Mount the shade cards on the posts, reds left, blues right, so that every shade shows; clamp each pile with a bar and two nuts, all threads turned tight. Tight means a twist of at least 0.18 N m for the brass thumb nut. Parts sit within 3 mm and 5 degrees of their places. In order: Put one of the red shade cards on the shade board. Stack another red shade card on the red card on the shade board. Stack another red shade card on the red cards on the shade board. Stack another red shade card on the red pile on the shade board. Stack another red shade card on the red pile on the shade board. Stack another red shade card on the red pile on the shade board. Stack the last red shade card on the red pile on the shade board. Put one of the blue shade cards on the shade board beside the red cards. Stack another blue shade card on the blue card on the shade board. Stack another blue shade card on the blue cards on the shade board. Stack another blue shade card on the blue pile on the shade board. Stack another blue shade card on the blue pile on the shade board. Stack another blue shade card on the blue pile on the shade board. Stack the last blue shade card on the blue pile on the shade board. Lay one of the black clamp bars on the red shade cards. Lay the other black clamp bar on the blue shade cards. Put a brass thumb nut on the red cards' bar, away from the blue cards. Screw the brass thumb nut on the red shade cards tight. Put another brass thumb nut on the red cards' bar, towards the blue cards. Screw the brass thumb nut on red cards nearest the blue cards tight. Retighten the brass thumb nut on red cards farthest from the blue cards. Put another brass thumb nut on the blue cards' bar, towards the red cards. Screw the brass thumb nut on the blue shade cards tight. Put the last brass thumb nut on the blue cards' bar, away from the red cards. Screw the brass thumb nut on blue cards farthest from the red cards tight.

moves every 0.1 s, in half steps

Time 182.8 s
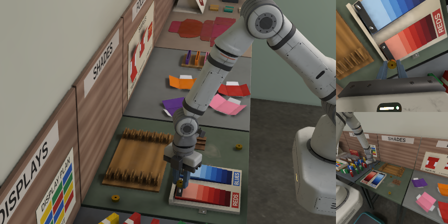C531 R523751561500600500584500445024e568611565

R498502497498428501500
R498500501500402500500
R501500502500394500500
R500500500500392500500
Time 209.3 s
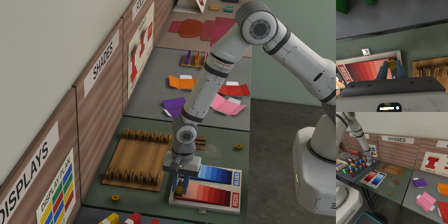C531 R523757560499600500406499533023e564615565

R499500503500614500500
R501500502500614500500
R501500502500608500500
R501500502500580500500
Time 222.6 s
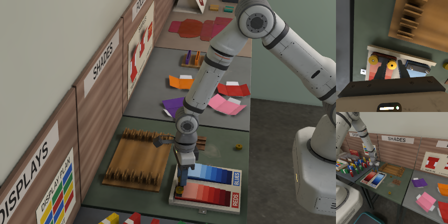C531 R524756574499600500481500598032e565614573

R502500499500476500500
R502500499500432500500
R500498500500398500500
R500498500500386500500
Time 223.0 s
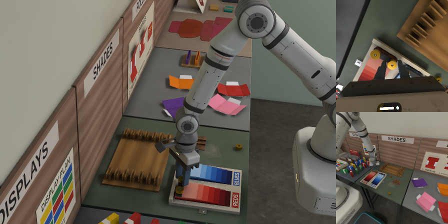C531 R525756573499600500442500582032e565614573

R500500500500386500500
R500500500500386500500
R500500500500386500500
R501498502500386500500
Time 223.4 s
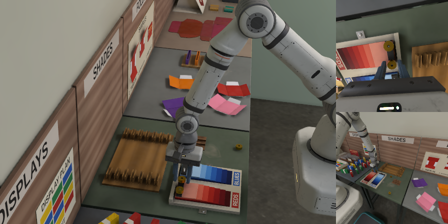C531 R525756574499600500401499512032e565614573

R501500502500386500500
R500500500500384500500
R500500500500384500500
R500498500502386499500
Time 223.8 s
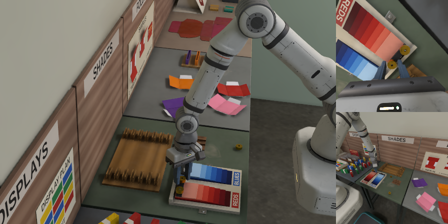C531 R525756574499600500425499434032e565614573

R500498500500386500500
R500500500500386500500
R500500500500386500500
R500500500500386500500
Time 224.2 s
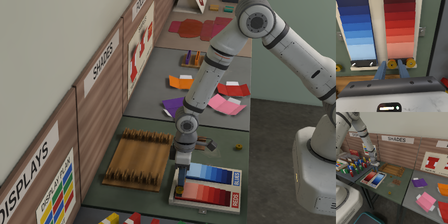C531 R525756574500600500499500400032e565614573

R500500500500386500500
R500500500500386500500
R502498499500386500500
R502498499501386502500
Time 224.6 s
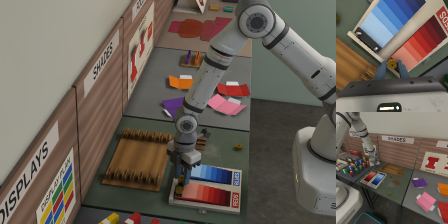C531 R524756574500600500573500432032e565614573

R500500500501384502500
R500500500500384500500
R500500500500386500500
R500498500500386500500
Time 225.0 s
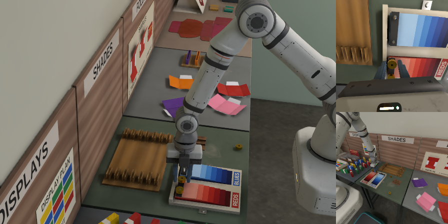C531 R524756574499600500600501509032e565614573

R500498500500386500500
R500500500500386500500
R500500500500386500500
R500500500501386502500
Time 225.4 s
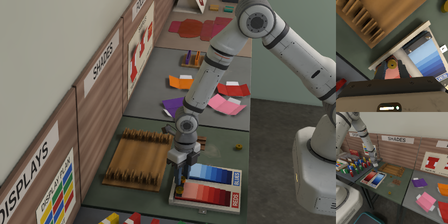C531 R524756574500600500560500580032e565614573

R500500500501410502500
R500500500500454500500
hold
hold
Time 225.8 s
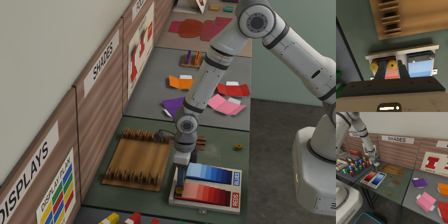C531 R524756574499600500523500597032e565614573

R503498501500502500468
hold
R500500500
hold
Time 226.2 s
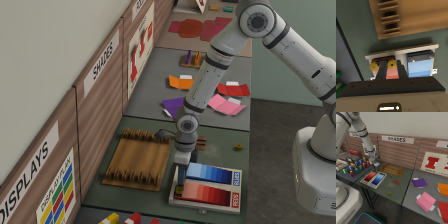C531 R525756574499600500524500597026e565613573

hold
hold
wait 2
R500500500500546500500
R500500500500592500500
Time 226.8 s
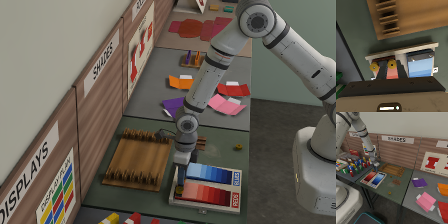C531 R525756574499600500535500594025e565613573

R500500500500612500500
R500500500500614500500
R500500500500616500500
R500500500500614500500
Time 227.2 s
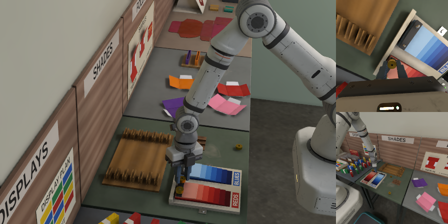C531 R525756574499600500593500537025e565613573

R500500500500614500500
R500500500500614500500
R500500500500614500500
R500500500500614500500
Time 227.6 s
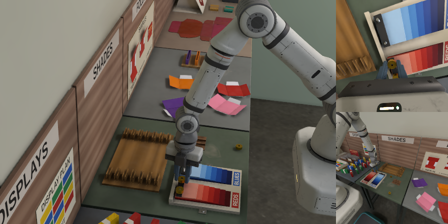C531 R525756574500600500590500456025e565613573

R500500500500616500500
R500500500500616500500
R500500500500614500500
R500500500500614500500
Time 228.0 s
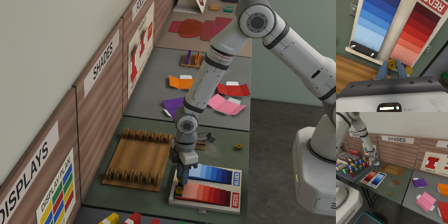C531 R525756574500600500528500404025e565614573

R500500500500614500500
R500500500500614500500
R500500500500614500500
R500500500500616500500
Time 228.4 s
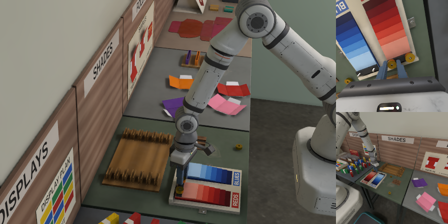C531 R525756574500600500447500415025e565614573

R500500500501616502500
R500500500501614502500
R500500500500614500500
R500500500500614500500
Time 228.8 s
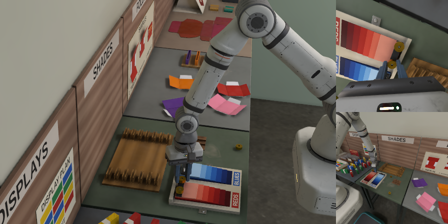C531 R525756574500600500402500483025e565614573

R500500500500614500500
R500500500500614500500
R500500500500616500500
R500500500500616500500
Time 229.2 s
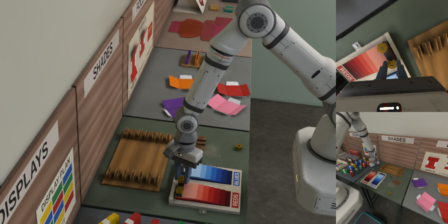C531 R525756574500600500421500562025e565614573

R500500500500614500500
R500500500500606500510
R500500500500568500507
R500500500500526500500
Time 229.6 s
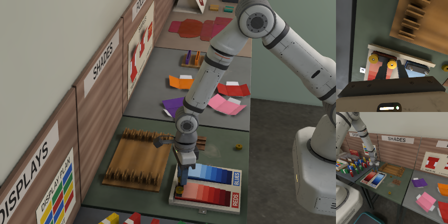C531 R525756574500600500480500598032e565614573

hold
R500500500
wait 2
R500500500500454500500
R500500500500408500500
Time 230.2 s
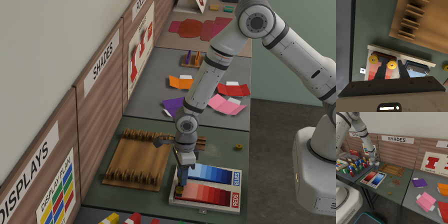C531 R524756574500600500470500595032e565614573

R500500500500386500500
R500498500500386500500
R500498500500386500500
R500500500500386500500
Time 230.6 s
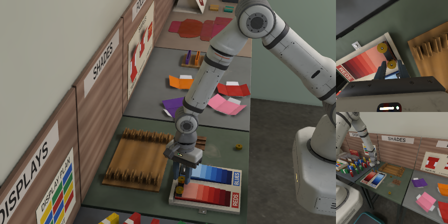C531 R524756574500600500409500542032e565614573

R500500500500386500500
R500500500500386500500
R502500499500384500500
R502500499500384500500
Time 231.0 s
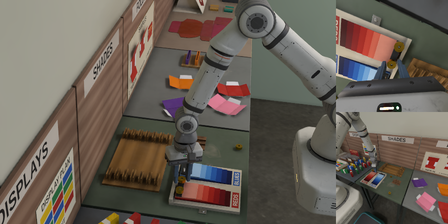C531 R524756574500600500408500460032e565614573

R500500500500386500500
R500498500500386500500
R500500500500386500500
R500500500500386500500
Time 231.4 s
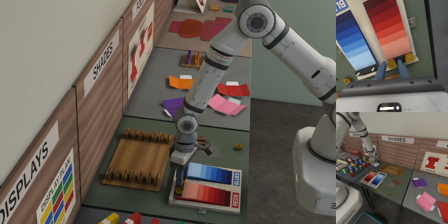C531 R524756574499600500468500405032e565614573

R500500500500386500500
R500498500500386500500
R501498502500386500500
R501500502500386500500
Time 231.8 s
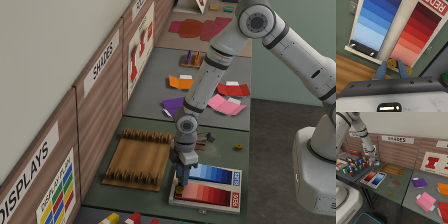C531 R524756574500600500549500413032e565614573

R500500500500386500500
R500500500501384502500
R500500500501384502500
R500500500502386499500
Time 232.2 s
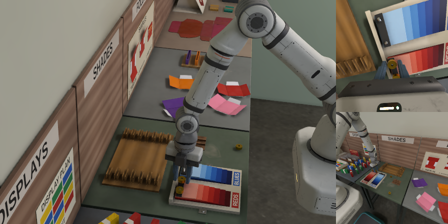C531 R524756574499600500598501478032e565614573

R500500500502386499500
R500500500500386500500
R502498499500386500500
R500498500500386500500
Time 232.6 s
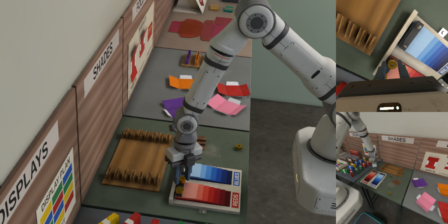C531 R524756574500600500582500557032e565614573

R500500500500386500500
R500500500500394500500
R500500500500432500500
R500500500500474500500
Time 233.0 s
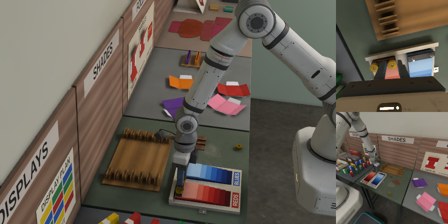C531 R524756574500600500525500597032e565614573

hold
R500500500500500500468
hold
hold
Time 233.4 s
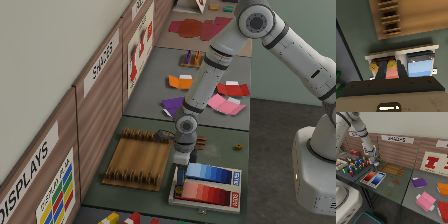C531 R524756574500600500523500597027e565614573

hold
hold
hold
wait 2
R500498500500546500500
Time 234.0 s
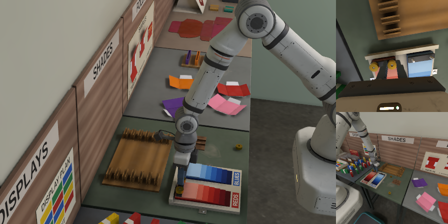C531 R524756574500600500526500597024e565614573

R500498500500594500500
R502498499500614500500
R502498499500614500500
R499498498500614500500
